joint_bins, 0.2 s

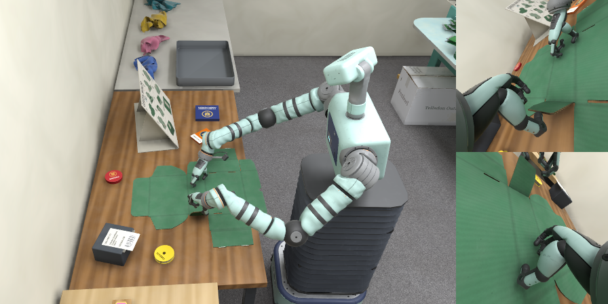R joints 63 20 -42 58 77 -64 0, 626 -33 1, 0 0 -100, 63 78 0, 29, tips 12 11 91, 13 67 91, 5 37 62. L joints 46 29 -14 82 73 -80 6, 622 177 68, 11 -8 -99, -77 63 -13, 29, tips 13 -11 90, 13 -68 91, 6 -36 63. Torso joints 227. Base. Camera 563 1271 1292, -3 -76 -65, -100 1 4

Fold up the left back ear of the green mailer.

129 127 128 126 128 128 127 96 128 128 128 128 129 128 128 128 128 133 119 122 127 110 130 147 87 128 128 128 128 128 128 128 128 128 128 128 128 128
